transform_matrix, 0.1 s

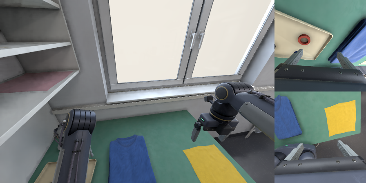R 324 -305 391, 0 0 -100, 0 -100 0, 110. L 384 339 96, -28 -38 -88, 43 -87 23, 110. Base. Camera 63 -1 769, 87 -1 -49, -1 -100 0
right matrix: 1.000 0.000 -0.002 0.324 0.000 -1.000 0.001 -0.305 -0.002 -0.001 -1.000 0.391; gripper: 0.110
left matrix: 0.856 0.435 -0.281 0.384 0.318 -0.870 -0.376 0.339 -0.408 0.233 -0.883 0.096; gripper: 0.110
base: 0.000 0.000 0.000

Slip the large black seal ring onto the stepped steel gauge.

right matrix: 1.000 0.000 -0.001 0.325 0.000 -1.000 0.002 -0.305 -0.001 -0.002 -1.000 0.392
left matrix: 0.838 0.523 -0.156 0.347 0.459 -0.831 -0.315 0.396 -0.294 0.193 -0.936 0.089
